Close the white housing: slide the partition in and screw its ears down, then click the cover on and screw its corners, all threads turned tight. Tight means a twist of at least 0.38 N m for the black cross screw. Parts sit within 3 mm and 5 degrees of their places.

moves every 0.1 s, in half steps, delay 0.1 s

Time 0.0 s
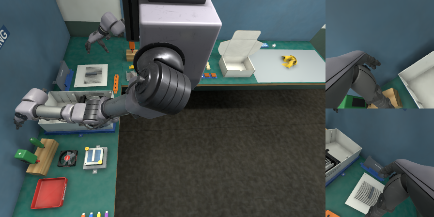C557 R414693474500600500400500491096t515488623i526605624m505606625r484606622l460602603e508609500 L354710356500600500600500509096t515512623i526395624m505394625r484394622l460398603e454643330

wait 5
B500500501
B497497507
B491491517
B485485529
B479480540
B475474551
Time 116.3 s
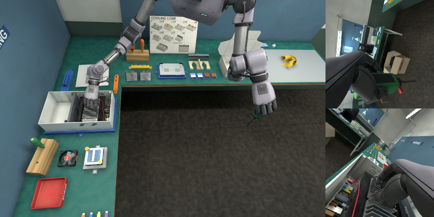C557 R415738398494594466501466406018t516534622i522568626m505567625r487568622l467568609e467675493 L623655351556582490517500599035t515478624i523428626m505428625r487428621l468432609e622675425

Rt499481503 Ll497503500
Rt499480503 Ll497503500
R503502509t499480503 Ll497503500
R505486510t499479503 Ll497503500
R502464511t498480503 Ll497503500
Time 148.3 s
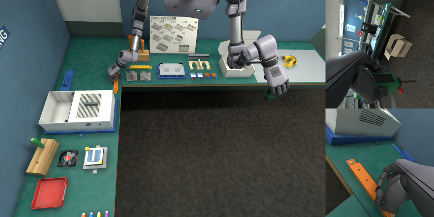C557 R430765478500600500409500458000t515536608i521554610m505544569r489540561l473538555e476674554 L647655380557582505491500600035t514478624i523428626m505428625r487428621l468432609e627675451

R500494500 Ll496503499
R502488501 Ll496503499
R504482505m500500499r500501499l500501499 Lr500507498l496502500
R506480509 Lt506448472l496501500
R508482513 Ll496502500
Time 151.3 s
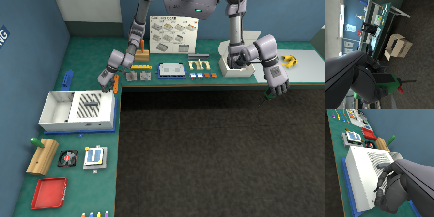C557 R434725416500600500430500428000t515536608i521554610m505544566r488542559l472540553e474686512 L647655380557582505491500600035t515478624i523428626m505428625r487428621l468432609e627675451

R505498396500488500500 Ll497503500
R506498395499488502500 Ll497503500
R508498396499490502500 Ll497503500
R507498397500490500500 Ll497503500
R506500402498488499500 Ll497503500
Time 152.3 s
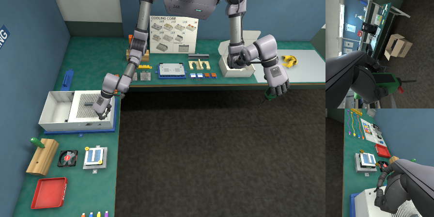C557 R436727375500600501443500418000t515536608i521554610m505544566r488542559l472540553e479678471 L647655380557582505491500600035t515478624i523428626m505428625r487428621l468433609e627675451

Ll496502500
Ll497502500
Ll497502500
Ll497502500
Ll497502500
R502504501 Ll497503500
R503510502 Ll497503500
R504514500498502499500 Ll497503500
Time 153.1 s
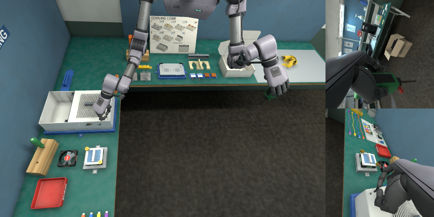C557 R436728375500600500443500418000t515536608i521554610m505544566r488542559l472540553e479678471 L647655380557582505491500600035t515478624i523428626m505428625r487428621l468432609e627675451

R503512499 Ll497503500
R500508500500500500500 Ll497503500
R500504500 Ll497503500
Ll497503500
Ll497503500
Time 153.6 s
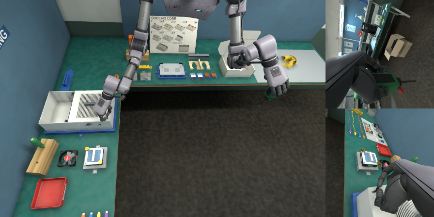C557 R437730376500600500442500418000t515536608i521554610m505544566r488542559l472540553e479678472 L647655380557582505491500600035t515478624i523428626m505428625r487428621l468432609e627675451

Ll497503499
Ll497503499
Ll497503500
R501504498 Ll496502500
R499508497 Ll496502500
R498508499 Ll497502500
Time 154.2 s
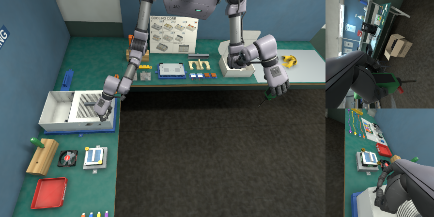C557 R437731375500600500442500418000t515536608i521554610m505544566r488542559l472540553e479678471 L647655380557582505491500600035t515478624i523428626m505428625r487428621l468432609e627675451

R500506500 Ll496502500
R500506500 Ll497502500
R500506500 Ll497503500
R500504500 Ll497503500
R500504500 Ll497503500
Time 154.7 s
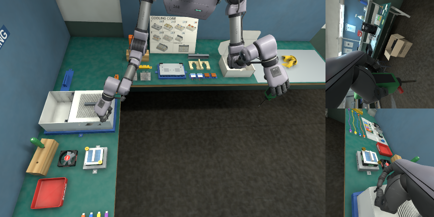C557 R436733375500600500442500418000t515536608i521554610m505544566r488542559l472540553e479678471 L647655380557582505491500600035t515478624i523428626m505428625r487428621l468432609e627675451

Ll497503500
Ll497503500
Ll497503500
Ll497503500
Ll497503500
R500502500 Ll497503499
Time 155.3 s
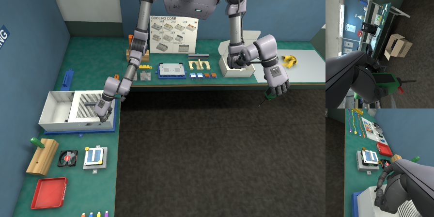C557 R437733375500600500442500418000t515536608i521554610m505544566r488542559l472540553e479678471 L647655380557582505491500600035t515478624i523428626m505428625r487428621l468432609e627675451

R500506500 Ll497503499
R500506500 Ll496503500
R501504498 Ll496502500
R501502498 Ll496502500
Ll496502500
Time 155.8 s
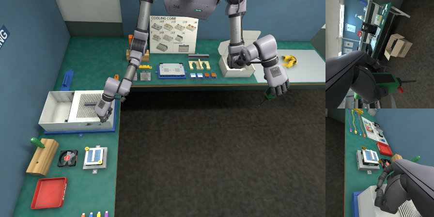C557 R437734375500600500442500418000t515536608i521553610m505544566r488542559l472540553e479678471 L647655380557582505491500600035t515478624i523428626m505428625r487428621l468432609e627675451

Ll496502500
Ll496502500
Ll496502500
Ll496502500
Ll496502500
Ll496503500
Ll496503500
Ll496503500
Lt506448472l496503500
Ll496503500
Rt501502499i500498499 Ll496503500
R501498498t500501500i500499500 Ll497503500
Rt500499500i500501500 Ll497503500
Ll497503500
R501500498t500498500i500502500 Ll497503500
Rt500498500i500502500 Ll497503499
Rt501496500i501506500m500500503r500499503l500499503 Ll497503499
Rt501495500i501508500m500500505r500499505l500499504 Ll496503500
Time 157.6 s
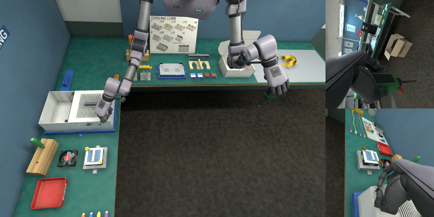C557 R437734375500600500442500418001t514534609i522556610m505544566r488542559l472540553e479678471 L647655380557582505491500600035t514478624i523428626m505428625r487428621l468432609e627675451

Rt501497500m500500506r500499505l500499504 Ll496502500
Rt500499500i500503500m500500504r500499504l500499503 Ll496502500
Rm500500503l500499502 Ll496502500
Ll496502500
Rl500500501 Ll496502500
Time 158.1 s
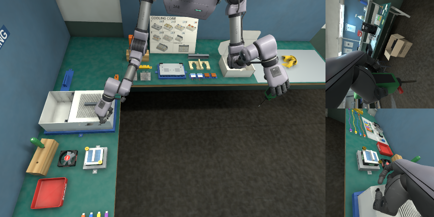C557 R437734375500600500442500418008t515530609i522563610m505544574r489540566l473538559e479678471 L647655380557582505491500600035t514478624i523428626m505428625r487428621l467432609e627675451

Ll496503500
R500496500 Ll496503500
R500492500 Ll496503500
R500484500 Ll496503500
R500474500 Ll496503500
R501466498 Ll496503500
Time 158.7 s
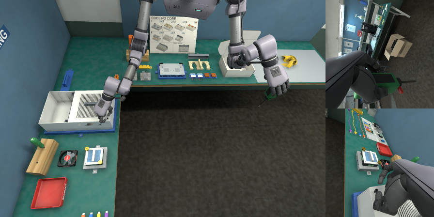C557 R437731375500600500442500418008t515530609i522563610m505544574r489540566l473538559e479678471 L647655380557582505491500600035t514478624i523428626m505428625r487428621l467432609e627675451

R501462498 Ll496503500
R500468500 Ll496503500
R500482500 Ll496503500
Ll496503500
Ll496503500
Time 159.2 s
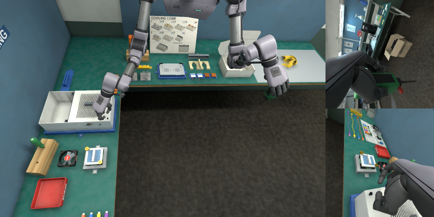C557 R437725375500600500442500418008t515530609i522563610m505544574r489540566l473538559e479678472 L647655380557582505491500600035t514478624i523428626m505428625r487428621l467432609e627675451

Ll496503500
R499500509 Lt507448472l496503500
R497502527500502500500 Ll496503500
R497504553500504500500 Ll496503499
R494506582500506500500 Ll496503499
R493506603500508500500 Ll496503500
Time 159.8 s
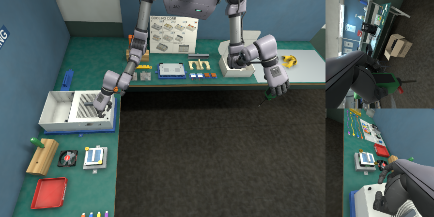C557 R436725383500600500441500419008t515530609i522563610m505544574r489540566l473538559e478682482 L647655380557582505491500600035t514478624i523428626m505428625r487428621l468432609e627675451

R493506610500508500500 Ll496502500
R493506610501510498500 Ll496502500
R492506612501510498500 Ll496502500
R492504612500508500500 Ll496502500
R493504610500508500500 Ll496502500
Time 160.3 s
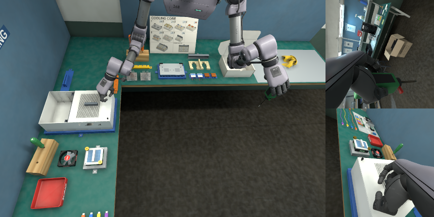C557 R434726410500600500435500424008t515530609i522563610m505544574r489540566l473538559e475686506 L647655380557582505491500600035t514478624i523428626m505428625r487428621l467432609e627675451

R493506610501508498500 Ll496502500
R492506612503508499500 Ll496502500
R492506612502508501500 Ll496502500
R492506612500510500500 Ll496502500
R493506610500508500500 Ll496502500
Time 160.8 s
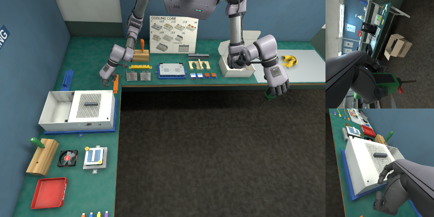C557 R432727442500600500429500430008t515530609i522563610m505544574r489540566l473538559e464676544 L647655380557582505491500600035t514478624i523428626m505428625r487428621l467431609e627675451

R493506610500508500500 Ll496502500
R494512608501510498500 Ll496502500
R492524600501512498500 Ll496502500
R494542587500518500500 Ll496503500
R497566574500522500500 Ll496503500
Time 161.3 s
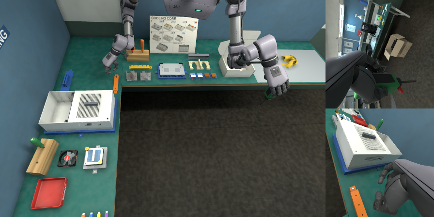C557 R430731471500600500422500437008t515530609i522563610m505544574r489540566l473538559e456657565 L647655380557582505491500600035t514478624i523428626m505428625r487428621l467431609e627675451

R498586565500526500500 Lt508448472l496502500
R496590557500526500500 Ll496502500
R497578546500524500500 Ll496502500
R499556531500516500500 Ll496502500
R499536516500510500500 Lt507448472l496502500
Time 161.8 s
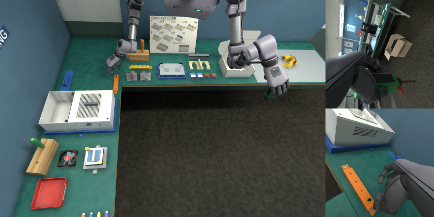C557 R429752486500600500410500455008t515530609i522563610m505544574r489540566l473538559e470664566 L647655380557582505491500600035t515478624i523428626m505428625r487428621l467432609e627675451

R498518506 Ll496502500
R499508502 Ll496502500
Ll496502500
R501500498 Ll496502500
Ll496502500
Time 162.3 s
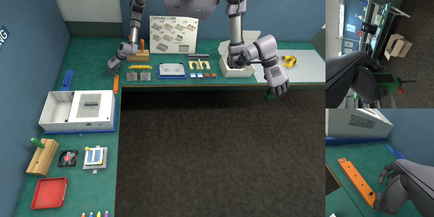C557 R429755487500600500409500458008t515530609i522563610m505544574r489540566l473538559e471665565 L647655380557582505491500600035t515478624i523428626m505428625r487428621l467432609e627675451

Ll496502500
R500506500 Ll496502500
R500518500 Ll496502500
R500530500 Ll496502500
R501534498 Ll496502500
R500532500 Ll496502500
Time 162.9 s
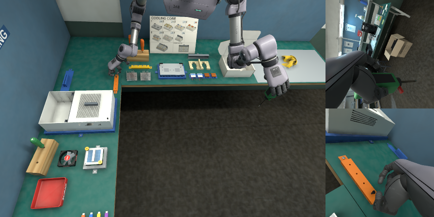C557 R429760487500600500409500458008t515530609i522563610m505544574r489540566l473538559e472667563 L647655380557582505491500600035t515478624i523428626m505428625r487428621l467432609e627675451

R500524500 Ll496502500
R500516500 Ll496502500
R500508500 Ll496502500
R501504498 Ll496502500
R500502500 Ll496502500
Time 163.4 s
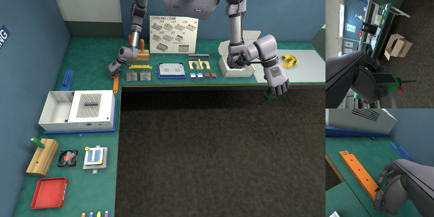C557 R429765487500600500409500458008t515530609i522563610m505544574r489540566l473538559e474669561 L647655380557582505491500600035t515478624i523428626m505428625r487428621l467432609e627675451

Ll496502500
Ll496502500
Ll496502500
Rt500503500i500497500 Ll496502500
Rt500505500i499495500 Ll496502500
Ri499495500 Ll496502500
Rt500503500i499495500 Ll497502500
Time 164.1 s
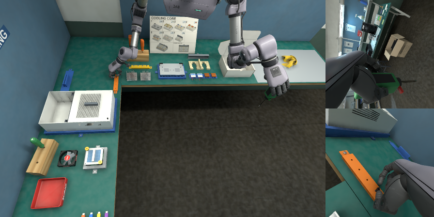C557 R429765487500600500409500458004t515533609i522560610m505544574r489540566l473538559e474669561 L647655380557582505491500600035t515478624i523428626m505428625r487428621l467432609e627675451

Rt500502500i499495500 Ll497502500
Rt500503500i499495500 Ll497502500
Rt500504500i499495500 Ll497502500
Rt501501499i500498499 Ll497503500
Rt501503497i500497497m500500497r500501498l500500498 Lt506448472l497503500
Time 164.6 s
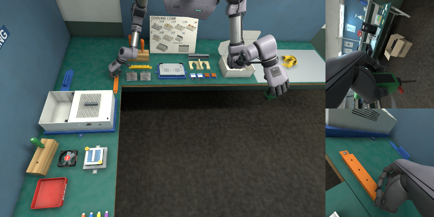C557 R429765487500600500409500458000t515536609i521554611m505544574r489540566l473538559e474669561 L647655380557582505491500600035t515478624i523428626m505428625r487428621l468432609e627675451

Rr500500497 Ll497503500
Rt501505498i500496498m500500497r500500497l500500497 Ll497503500
Rm500500497r500500497 Ll497503500
Ll497503500
Rm500500497r500501497l500500498 Ll497503500
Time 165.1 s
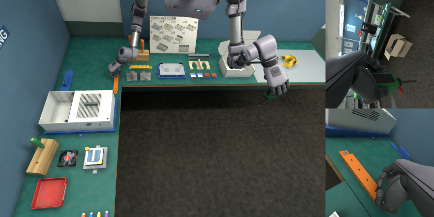C557 R429765487500600500409500458000t515536608i521553610m505544570r489540562l473538556e474669561 L647655380557582505491500600035t514478624i523428626m505428625r487428621l468432609e627675451

Ll497503500
R501498498 Ll497503500
R501494498m500501498r500501499l500501499 Lt507448472l497503499
R502488501 Ll497503499
R502482504 Ll497503500
